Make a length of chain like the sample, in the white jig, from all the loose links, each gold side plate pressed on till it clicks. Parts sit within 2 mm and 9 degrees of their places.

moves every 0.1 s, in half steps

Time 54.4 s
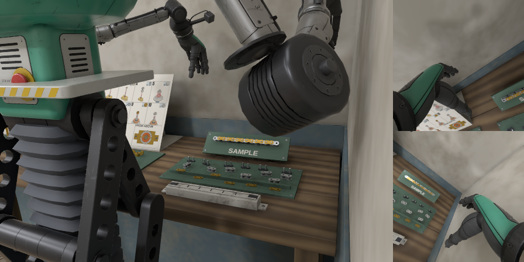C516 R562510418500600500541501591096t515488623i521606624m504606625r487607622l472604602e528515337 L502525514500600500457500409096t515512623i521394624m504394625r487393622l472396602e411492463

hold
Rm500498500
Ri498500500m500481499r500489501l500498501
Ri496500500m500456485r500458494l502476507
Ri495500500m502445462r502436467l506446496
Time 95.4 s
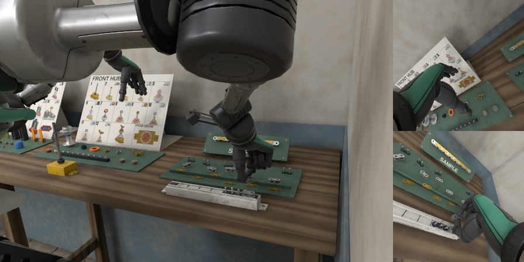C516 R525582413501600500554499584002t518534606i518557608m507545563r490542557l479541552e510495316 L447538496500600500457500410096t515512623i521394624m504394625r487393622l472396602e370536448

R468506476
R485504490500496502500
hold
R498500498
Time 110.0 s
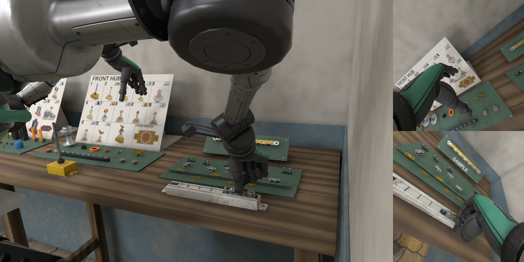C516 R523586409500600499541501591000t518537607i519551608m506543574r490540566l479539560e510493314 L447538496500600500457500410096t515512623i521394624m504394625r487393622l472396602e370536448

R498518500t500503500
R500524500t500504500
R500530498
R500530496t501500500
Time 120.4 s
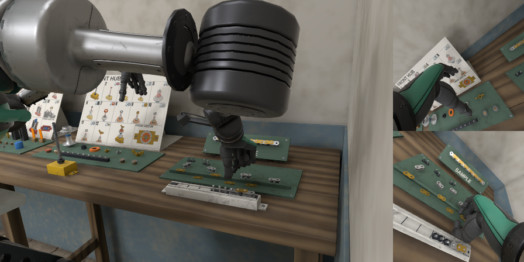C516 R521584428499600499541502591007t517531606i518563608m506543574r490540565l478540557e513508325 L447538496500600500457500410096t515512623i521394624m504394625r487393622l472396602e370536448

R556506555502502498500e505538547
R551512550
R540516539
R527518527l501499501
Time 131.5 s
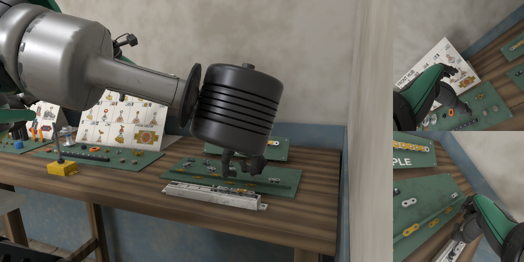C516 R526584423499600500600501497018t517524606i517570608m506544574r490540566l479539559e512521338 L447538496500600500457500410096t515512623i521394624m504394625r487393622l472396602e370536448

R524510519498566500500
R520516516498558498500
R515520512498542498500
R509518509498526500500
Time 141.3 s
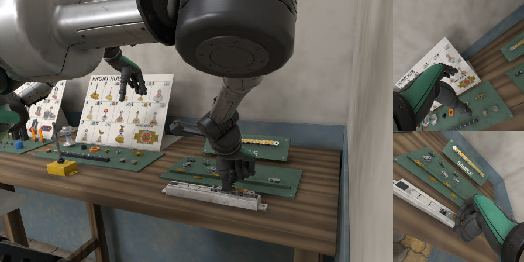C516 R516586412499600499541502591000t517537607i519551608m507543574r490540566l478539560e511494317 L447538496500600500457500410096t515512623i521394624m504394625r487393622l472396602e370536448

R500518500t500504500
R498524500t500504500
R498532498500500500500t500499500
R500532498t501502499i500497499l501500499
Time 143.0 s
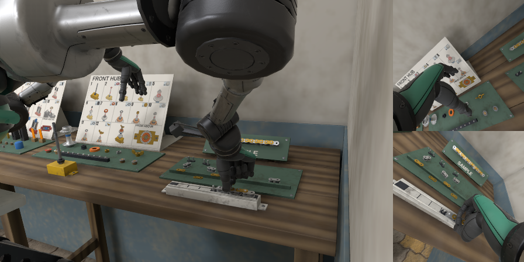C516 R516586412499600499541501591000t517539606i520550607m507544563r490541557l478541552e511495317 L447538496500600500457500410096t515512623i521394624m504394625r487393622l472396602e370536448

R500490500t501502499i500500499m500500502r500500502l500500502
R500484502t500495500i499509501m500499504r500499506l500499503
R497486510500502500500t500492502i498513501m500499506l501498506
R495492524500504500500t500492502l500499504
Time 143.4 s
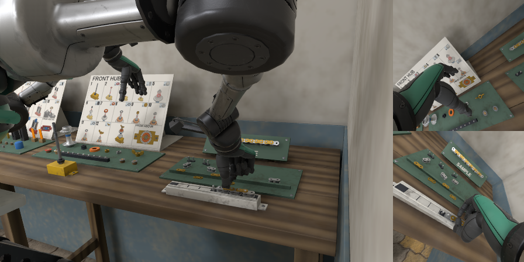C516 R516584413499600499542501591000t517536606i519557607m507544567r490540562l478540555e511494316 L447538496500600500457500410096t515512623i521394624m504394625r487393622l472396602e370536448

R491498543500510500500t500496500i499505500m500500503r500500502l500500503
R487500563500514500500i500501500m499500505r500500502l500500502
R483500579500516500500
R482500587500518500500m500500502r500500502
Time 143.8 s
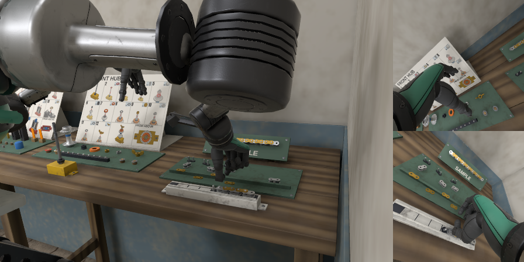C516 R514584424499600499549501587006t517532606i518562608m506543573r490540564l478539559e513507323 L447538496500600500457500410096t515512623i521394624m504394625r487393622l472396602e370536448

R482500591500520498500m500500502l500500501
R482500591500520498500r500500502
R480498590500518498500
R480500590500518500500
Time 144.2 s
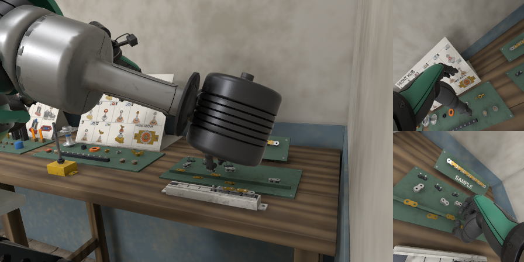C516 R510584443499600499560502580006t517532606i518562608m506543574r490540566l478539560e511525339 L447538496500600500457500410096t515512623i521394624m504394625r487393622l472396602e370536448

R479502592500518500500
R482506589500518498500e471542595
R483512581502518498500e470530587
R486516567502514498500
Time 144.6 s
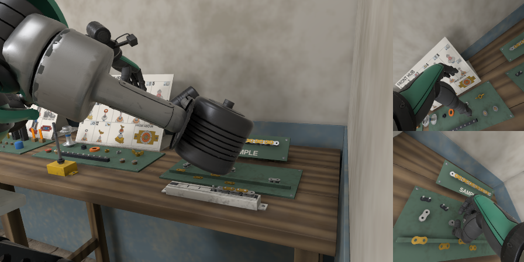C516 R506585460499600499570502572006t517532606i518562608m506543574r490540566l478539560e505534358 L447538496500600500457500410096t515512623i521394624m504394625r487393622l472396602e370536448

R489520545500510498500
R493518525500506498500
R497510512
hold
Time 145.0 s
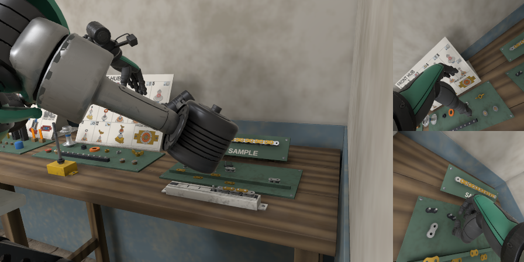C516 R504589467499600499573501568006t517532606i518562608m506543574r490540566l478539560e501537366 L447538496500600500457500410096t515512623i521394624m504394625r487393622l472396602e370536448

hold
R496508504
R493516509500502500500
R493522509
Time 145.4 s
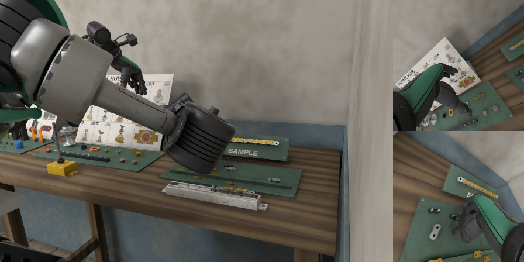C516 R504591468499600499574501568006t517532606i518562608m506543574r490540566l478539560e500538367 L447538496500600500457500410096t515512623i521394624m504394625r487393622l472396602e370536448

R495520506
R498518502
R498512502
R500506500
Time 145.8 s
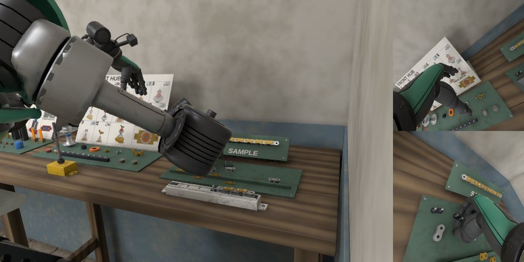C516 R503594469499600499574501568006t517532606i518562608m506543574r490540566l478539560e499539368 L447538496500600500457500410096t515512623i521394624m504394625r487393622l472396602e370536448

R500502500
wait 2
Rt500505500i500496500
hold
Ri500495500
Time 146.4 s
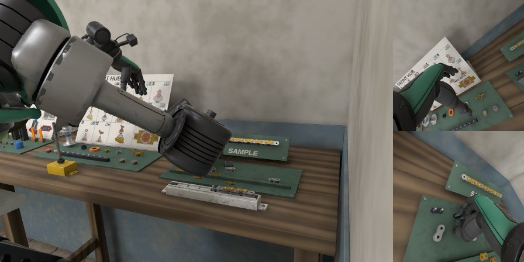C516 R503594469500600499574501568001t517535606i518560608m506543574r490540566l478539560e499539368 L447538496500600500457500410096t515512623i521394624m504394625r487393622l472396602e370536448

Rt500500501i500498500
Rt500500499i500498499m500501499r500500499
Rt501503497i501496497m500500497r500500497l501500498
Rt501505496i501494497
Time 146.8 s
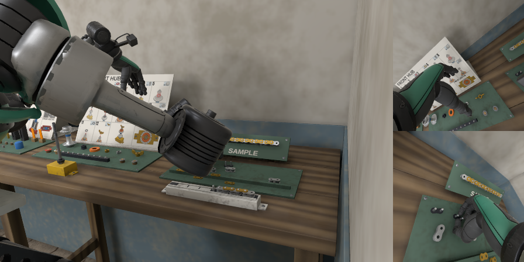C516 R503594469499600499574501568002t518534606i518559607m506543573r490540565l479539559e499539368 L447538496500600500457500410096t515512623i521394624m504394625r487393622l472396602e370536448

Rm500500497r500500497l501501497
R500492500t501507497i501494498m500500497r500500497
R500478500m500500497l500500498
R501464494m500500497r500500497l500500498
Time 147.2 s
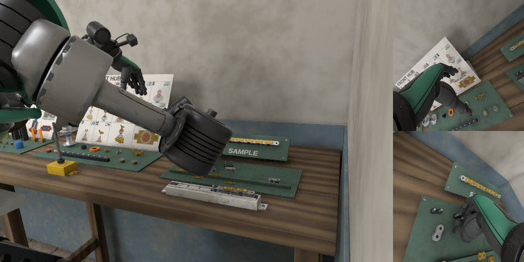C516 R503592469499600499574501568001t518535606i518559608m506543569r491540561l479540556e499539368 L447538496500600500457500410096t515512623i521394624m504394625r487393622l472396602e370536448

R500456486502498500500i501493497m500500497r500500497l500500498
R498458466500492500500
R498464445500486500500m500500497r500501497l500501498
R499474423500482500500
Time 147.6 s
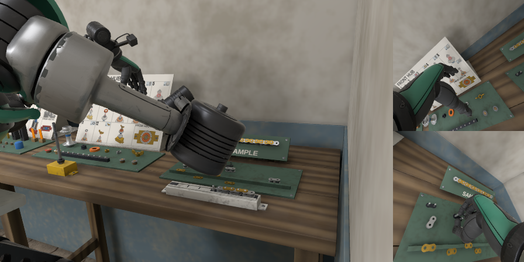C516 R503584461500600500569500572002t518534606i518558608m506543565r491540558l479541553e504536361 L447538496500600500457500410096t515512623i521394624m504394625r487393622l472396602e370536448

R496488409500480500500e537460404
R495496401500478500500t500507496m500501498r499501499l500501498
R496500397498476502500
R496502397498476502500
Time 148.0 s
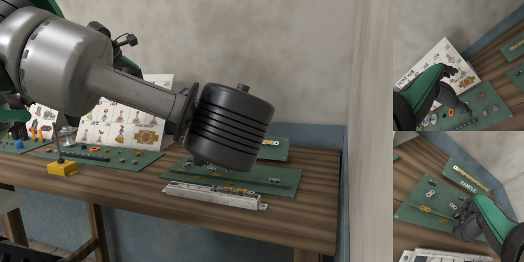C516 R502583441500600500557500582002t518534606i518558608m506544563r490541557l478542551e510527341 L447538496500600500457500410096t515512623i521394624m504394625r487393622l472396602e370536448

R495502399498476502500m500501499r500501499
R495502405500476502500
R496502413500478500500
R496504429500484500500
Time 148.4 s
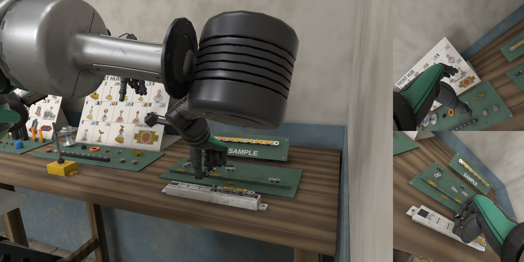C516 R502583423500600500544500590002t518534606i518558608m506545562r490542556l478542551e512509324 L447538496500600500457500410096t515512623i521394624m504394625r487393622l472396602e370536448

R497506451500490502500
R499506474498494502500
hold
hold
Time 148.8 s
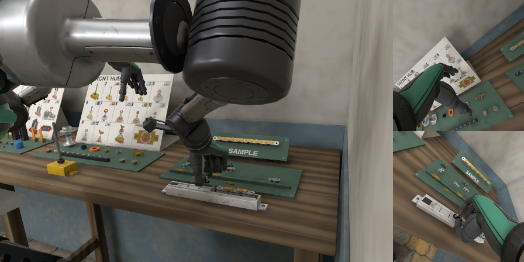C516 R501584418500600499541501591002t518534606i518558608m506545562r490542556l478542551e512501320 L447538496500600500457500410096t515512623i521394624m504394625r487393622l472396602e370536448

hold
R500508504
R501518506
R502524504
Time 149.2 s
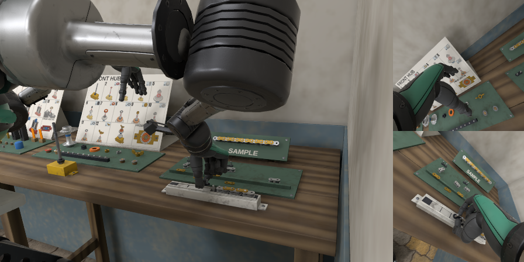C516 R502587419499600499541501591002t518534606i518558608m506545562r490542556l478542551e512503320 L447538496500600500457500410096t515512623i521394624m504394625r487393622l472396602e370536448

R502520502
R500514500
R500508498
hold
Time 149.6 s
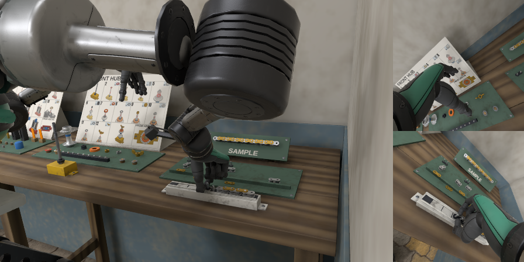C516 R502589419499600499541501591002t518534606i518558608m506545562r490542556l478542551e512505321 L447538496500600500457500410096t515512623i521394624m504394625r487393622l472396602e370536448

hold
R500502500t500504498i501496498
Rt500501500i500499500
Rt500499500i500501500
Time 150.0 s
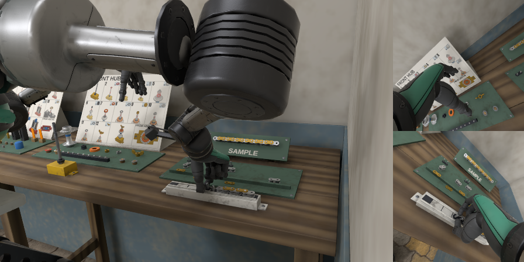C516 R502589419499600499541501591003t518534607i518558608m506545562r490542556l478542551e512505321 L447538496500600500457500410096t515512623i521394624m504394625r487393622l472396602e370536448

Rt500498500i499502501
Rt500497500i499503500
Rt500497500i499504501
Rt500499500i499504501
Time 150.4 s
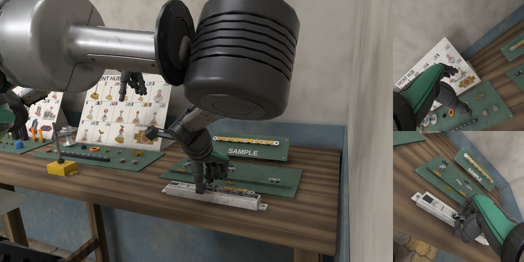C516 R502589419499600499541501591007t518531606i518561607m506545562r490542556l478542551e512505321 L447538496500600500457500410096t515512623i521394624m504394625r487393622l472396602e370536448

Ri499504501
R500492500
R500476500
R504468504m500499502r500499501l500499501
R507474513m500499505r500497503l500500503
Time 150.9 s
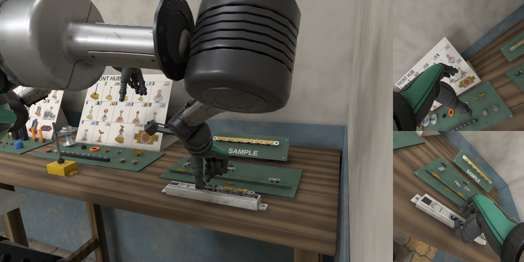C516 R502586419500600499541501591008t518531606i518564608m506545563r490542556l478542551e512503320 L447538496500600500457500410096t515512623i521394624m504394625r487393622l472396602e370536448

R515488528i500499500m500499506r500499506l500499503
R529496546m500500506r500499505l501498506
R541500561m500500506
R548498574m500500505r500500502l500500503
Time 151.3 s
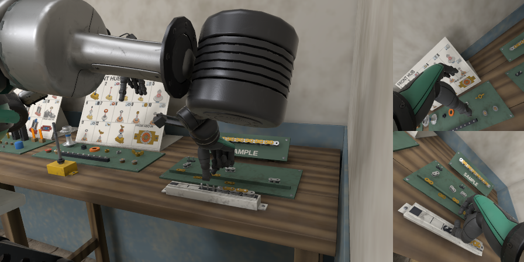C516 R507584427499600499541501591007t518531606i518563608m506544570r490540562l479539557e513510325 L447538496500600500457500410096t515512623i521394624m504394625r487393622l472396602e370536448

R551500580m500500502r500500502l500500502
R553502583m500500502r500500502e499554566
R550508578r500500502
R544512571r500500502
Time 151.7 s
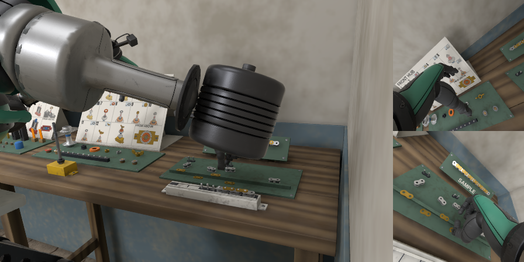C516 R517585443499600499541502591007t518531606i518563608m506544574r490540564l478539559e512522338 L447538496500600500457500410096t515512623i521394624m504394625r487393622l472396602e370536448

R536516554502502500500l500500501
R526518537
R514516520
hold
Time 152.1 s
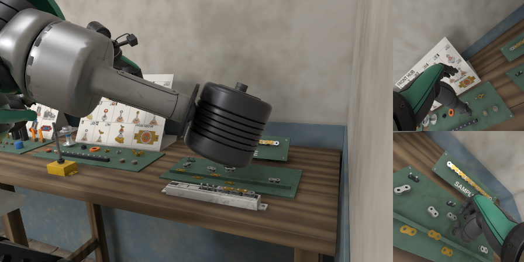C516 R523589452498600499541501591007t518531606i518563608m506544574r490540566l478539560e510527346 L447538496500600500457500410096t515512623i521394624m504394625r487393622l472396602e370536448

R502502500500500498500
R500500498
hold
R498502500
R494508503
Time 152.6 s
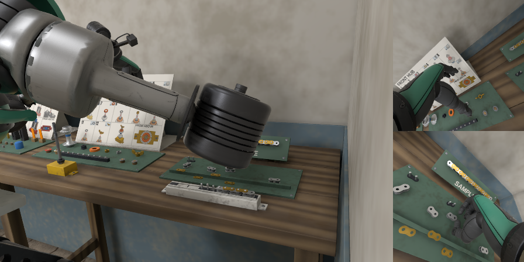C516 R523589452499600499541501591007t518531606i518563608m506544574r490540566l478539560e510527346 L447538496500600500457500410096t515512623i521394624m504394625r487393622l472396602e370536448

R487514505
R487520505
R491520505
R496518502500500498500
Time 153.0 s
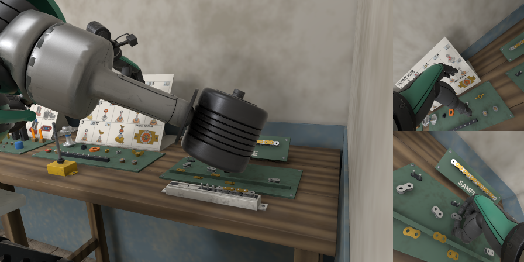C516 R521593453499600499541501591007t518531606i518563608m506544574r490540566l478539560e509529347 L447538496500600500457500410096t515512623i521394624m504394625r487393622l472396602e370536448

R498512500
hold
hold
R500502500
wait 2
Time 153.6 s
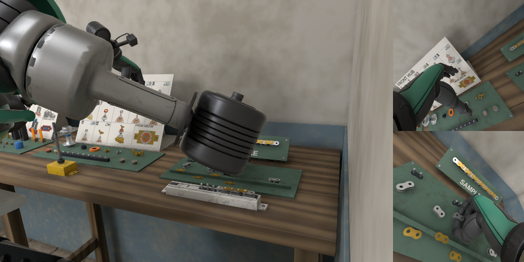C516 R521594453500600500541500591007t518531606i518563608m506544574r490540566l478539560e509530347 L447538496500600500457500410096t515512623i521394624m504394625r487393622l472396602e370536448

Rt500505500i501495500
hold
Rt500504500
Rt500498500i499500500
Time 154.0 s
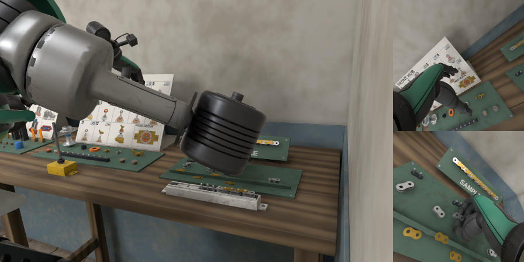C516 R521594453500600500541500591002t518535607i519559608m506544574r490540566l478539560e509530347 L447538496500600500457500410096t515512623i521394624m504394625r487393622l472396602e370536448

Rt500500498i500498498m500500499r500501499l501500499
Rt501504497i501495497m500500497r500500497l501500497
Rt501506497i501494497
Rm500500497r500500497
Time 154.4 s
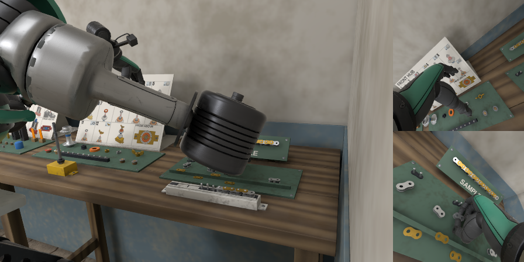C516 R521594453500600499541501591002t518535605i518558606m506544571r490540563l479539557e509530347 L447538496500600500457500410096t515512623i521394624m504394625r487393622l472396602e370536448

R500492500i501494498m500500497r500500497l500500498
R500478500t500503499i500496499m500500497r500500497l501500498
R498464496t500502500i500498500m500500497r500500497l500500498
R493456487500502500500m500500497r500501498l500500498
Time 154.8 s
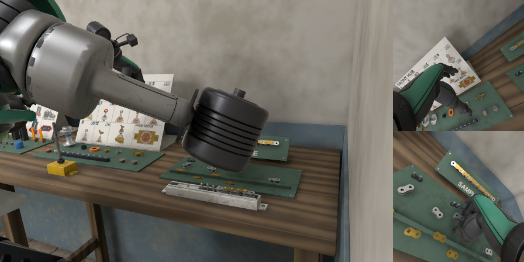C516 R520590453500600499541500591002t518534606i518558608m506544568r490540560l479540555e510529347 L447538496500600500457500410096t515512623i521394624m504394625r487393622l472396602e370536448

R487458468t500502499l500501498
R480464449500504500500t500503499i501497499
R476476431500506500500t500504498i501496498m500501499r499501499l500501499
R469490416500508502500t500505498i501495498m500501498l500501499
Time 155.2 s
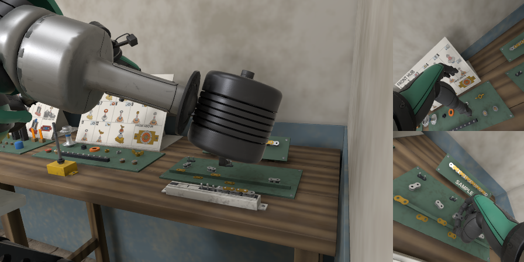C516 R516583442500600500545500590002t517534606i519558608m506544566r490541559l479541553e512522338 L447538496500600500457500410096t515512623i521394624m504394625r487393622l472396602e370536448

R466498410500508502500r500501498l500501498
R464500407500506502500t501506497i501494497m500500498r500501498
R466502412500506500500t501507497
R469504420498506500500i501493496r500501499
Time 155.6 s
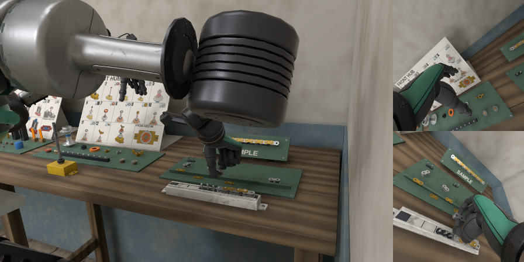C516 R510584424500600500549499587002t517535606i519558608m507545563r490542557l478542551e513509324 L447538496500600500457500410096t515512623i521394624m504394625r487393622l472396602e370536448

R475506437498506502500
R485506458
R491506477
hold
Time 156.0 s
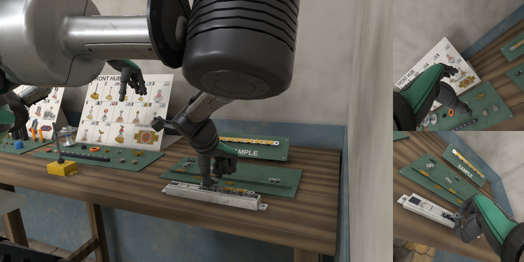C516 R507585416500600500551500586002t517535606i518558608m507545563r490543556l478542551e512500319 L447538496500600500457500410096t515512623i521394624m504394625r487393622l472396602e370536448

hold
hold
R498500500500504500500
R494502501500508500500
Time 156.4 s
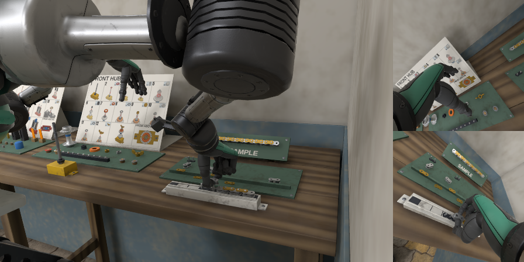C516 R507585416499600500552501585002t517535606i518558608m507545563r490543556l478542551e512500319 L447538496500600500457500410096t515512623i521394624m504394625r487393622l472396602e370536448

R492506501498512500500
R494506503498510500500
R496508502
R498508500500500500500
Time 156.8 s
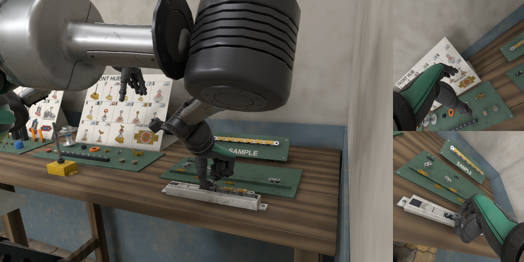C516 R505586416500600499557501582002t517535606i518558607m507545563r490543556l478542551e512503320 L447538496500600500457500410096t515512623i521394624m504394625r487393622l472396602e370536448

R500510500500496500500
R500514500500490500500
R498516502500484500500
R502496498500502500500
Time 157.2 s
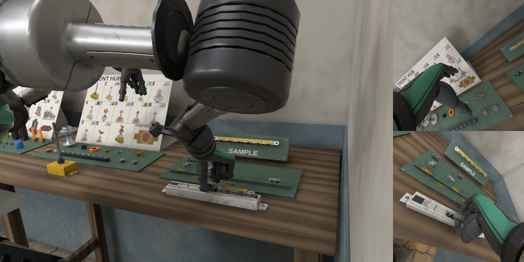C516 R505588417500600499551501586001t517535606i519557607m507545563r490543556l478542551e512504320 L447538496500600500457500410096t515512623i521394624m504394625r487393622l472396602e370536448

R502488496
hold
hold
hold
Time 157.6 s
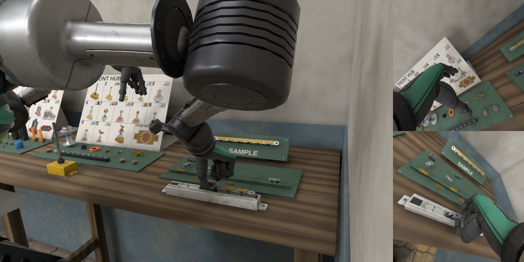C516 R505586416500600499555501583001t517535606i519557607m507545563r490543556l478542551e512503320 L447538496500600500457500410096t515512623i521394624m504394625r487393622l472396602e370536448

R500500500
hold
R500496498
R500490498
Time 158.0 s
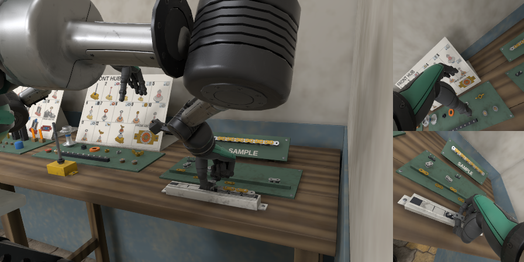C516 R506586416500600499555501583001t517535606i519557607m507545563r490543556l478542551e512503320 L447538496500600500457500410096t515512623i521394624m504394625r487393622l472396602e370536448

R504488496
R509492493
R511496493
R507500495
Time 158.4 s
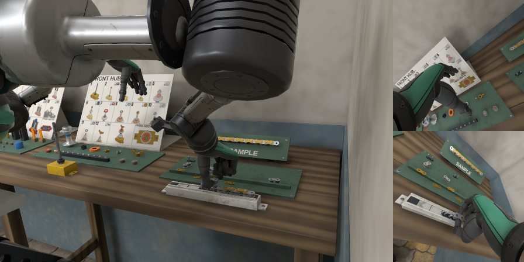C516 R507585415499600499555501583001t517535606i519557607m507545563r490543556l478542551e512500319 L447538496500600500457500410096t515512623i521394624m504394625r487393622l472396602e370536448

R502500498
hold
hold
R498500502
R494500503
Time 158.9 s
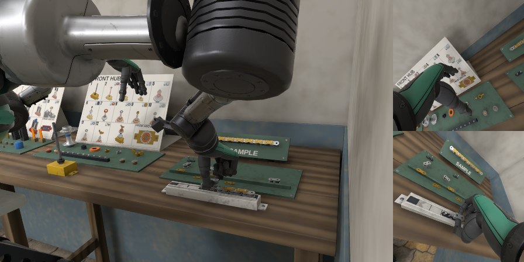C516 R507585415499600499555501583001t517535606i519557607m507545563r490543556l478542551e512500319 L447538496500600500457500410096t515512623i521394624m504394625r487393622l472396602e370536448

R491502505
R489502507
R491504505500502502500
R494504503
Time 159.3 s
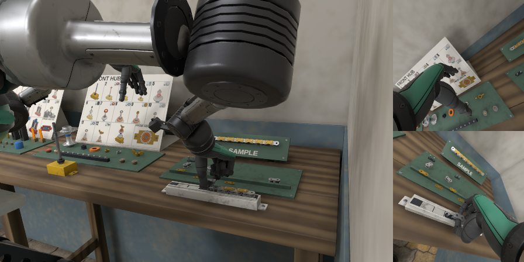C516 R505586416499600499556502583001t517535606i519557607m507545563r490543556l478542551e512502320 L447538496500600500457500410096t515512623i521394624m504394625r487393622l472396602e370536448

R498508500500500500500
R500510500
R500510500500496500500
R500512502500494500500
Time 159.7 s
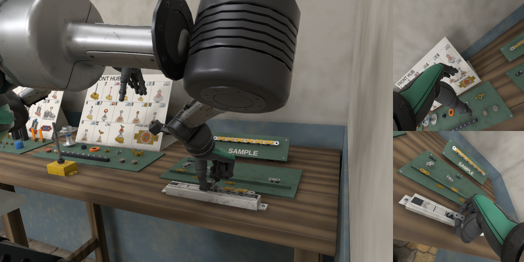C516 R505587417499600499554501584001t517535606i519557607m507545563r490543556l478542551e512504320 L447538496500600500457500410096t515512623i521394624m504394625r487393622l472396602e370536448

R502512502500492500500
R500512500
R500506500
hold
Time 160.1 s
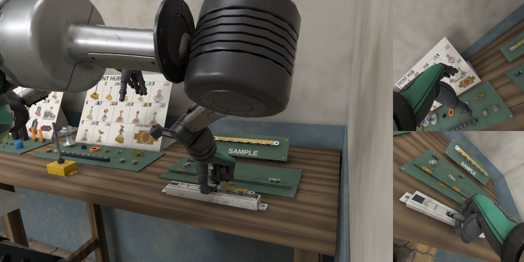C516 R505589417499600499552501586001t517535606i519557607m507545563r490543556l478542551e512505320 L447538496500600500457500410096t515512623i521394624m504394625r487393622l472396602e370536448

hold
Rt501504499i501496499
Rt500501500i500499500
Rt500499500i500501500
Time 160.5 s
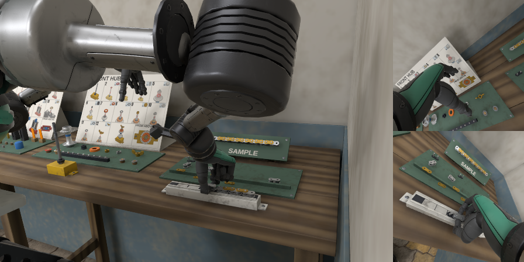C516 R505589417499600499552501586002t517534606i519558607m507545563r490543556l478542551e512504320 L447538496500600500457500410096t515512623i521394624m504394625r487393622l472396602e370536448

Rt500498500i500502500
Rt500498500i500502500
Rt500497500i499502500
Rt500492500i499508500m500499503r500499502l500499501
